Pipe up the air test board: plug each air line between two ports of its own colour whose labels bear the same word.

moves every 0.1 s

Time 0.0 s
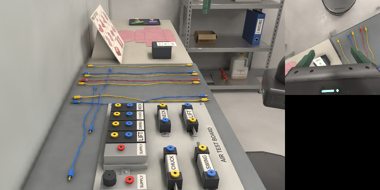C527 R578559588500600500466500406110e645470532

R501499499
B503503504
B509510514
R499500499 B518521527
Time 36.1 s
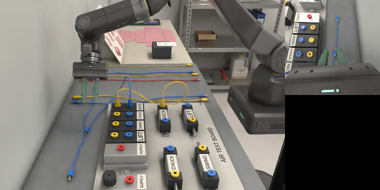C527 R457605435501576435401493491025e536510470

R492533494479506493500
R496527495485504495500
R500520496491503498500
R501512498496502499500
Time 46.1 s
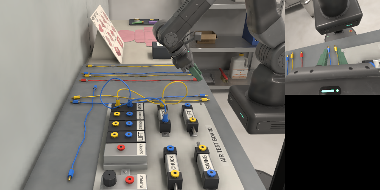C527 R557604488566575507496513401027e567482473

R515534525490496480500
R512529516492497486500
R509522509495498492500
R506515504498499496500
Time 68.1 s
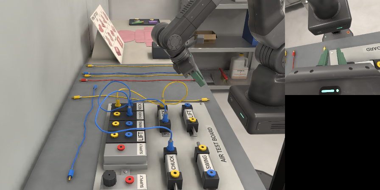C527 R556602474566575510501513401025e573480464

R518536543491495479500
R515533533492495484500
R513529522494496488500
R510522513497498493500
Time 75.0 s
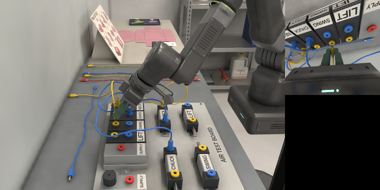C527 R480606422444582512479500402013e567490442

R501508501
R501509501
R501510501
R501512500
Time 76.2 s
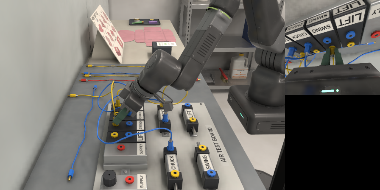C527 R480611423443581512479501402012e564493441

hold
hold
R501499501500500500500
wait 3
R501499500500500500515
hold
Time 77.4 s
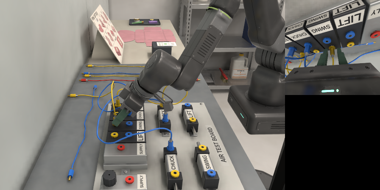C527 R480611422443581512479501402027e564492441

R516477499495504501500
R519462504489511501500
R518451512482520501500
R507448522477525501500
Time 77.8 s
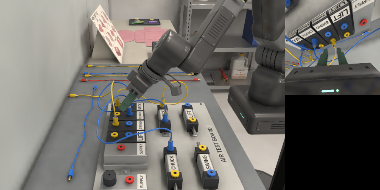C527 R487596424444582509463485408027e577482447

R493451532475526501500
R480462538475526501500
R471474540475526501500
R466487540474526501500
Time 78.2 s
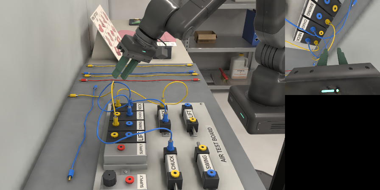C527 R480580439444583499433455441027e583476460

R463495540474526501500
R463503540474526501500
R463509540474525501500
R465514539474525502500
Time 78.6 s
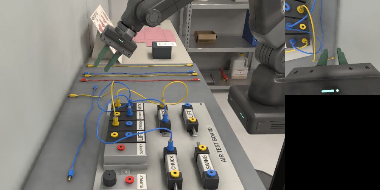C527 R463580456441580488420440491027e573480466

R466517539474526502500
R468520538474526502500
R470523536474525502500
R472526534474525503500
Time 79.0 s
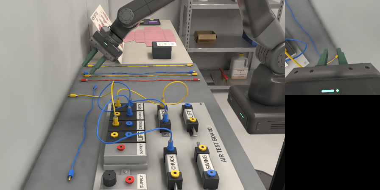C527 R449589472433572482429445544027e559487474

R473528533474526503500
R474529531475526503500
R476529529475526502500
R478529525476525502500
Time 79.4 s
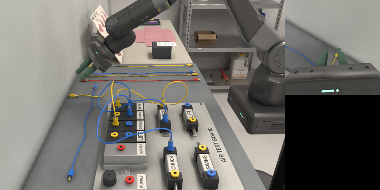C527 R437602486424563484456468584027e547498482

R480528522478523502500
R483527517481520502500
R486525512484516502500
R491520507489511501500
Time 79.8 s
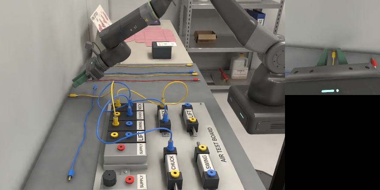C527 R429615494419558490485495599027e537509488

R495515503494506500500
R498508500498503500500
hold
hold
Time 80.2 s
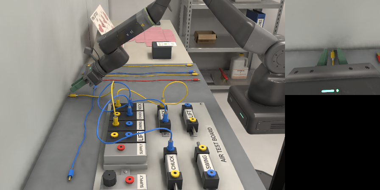C527 R427619495418557492491500600027e535512489

hold
R501499500
hold
R501502500
R501510499500501500500
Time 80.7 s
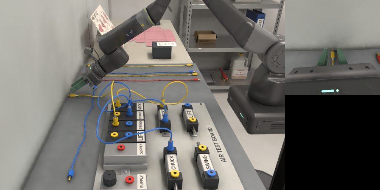C527 R427620495418557492491500600027e535513489

R501515499500502500500
R501516500
R501512500500501500500
R501506500
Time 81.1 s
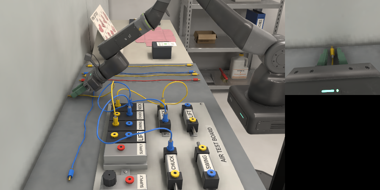C527 R427626495418557494493500600027e532517490

R501502499500500500473
hold
hold
hold
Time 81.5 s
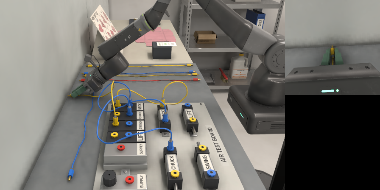C527 R427627494418557494493500600013e532517490

hold
hold
R503495498500499500500
R507484495502496501500
R514472490506491501500
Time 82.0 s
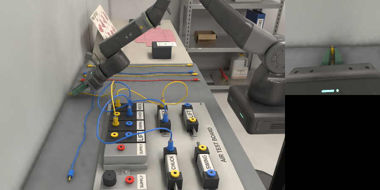C527 R428622493418557492489498599013e533515490

R524463482510484499500
R533460474513478497500
R539461469515476495500
R542464467516475494500
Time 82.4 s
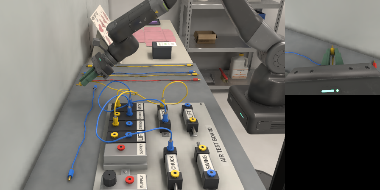C527 R443606482426564479458480588013e546499484

R544465466516476494500
R545466466516476494500
R545467465517477494500
R546470465517478493500
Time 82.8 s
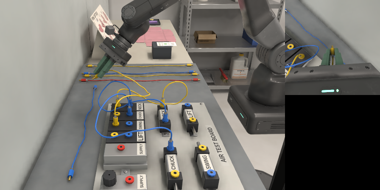C527 R462592467441576472429466562013e563485476

R547472464518478493500
R547475463518478494500
R548479462518479494500
R549485460519479494500
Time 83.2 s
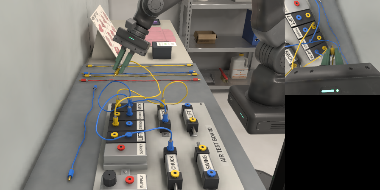C527 R482582451456587478411462526013e580476469

R548492458519479495500
R547497457519480495500
R547502457520480496500
R546506457520480497500
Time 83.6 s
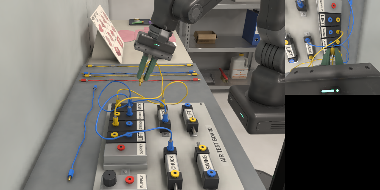C527 R502581433466594494407465486013e592473462

R546508457519480498500
R545510459519480498500
R545513460520480499500
R545516461520481500500
